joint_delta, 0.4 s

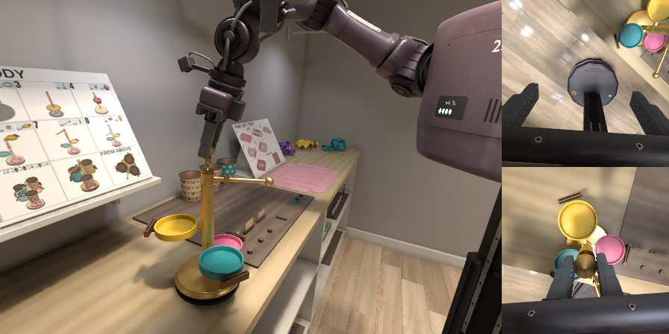R joints 123 20 -119 89 -71 15 -6, 580 -115 322, 26 -8 -96, -30 -95 0, 25. L joints 154 7 -137 79 -79 67 140, 499 118 521, 0 0 -100, 0 -100 0, 110. Torso joints 841. Base. Camera 557 398 443, -12 -95 -29, -99 12 4

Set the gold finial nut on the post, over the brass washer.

R492501498503506491503475 B500500500
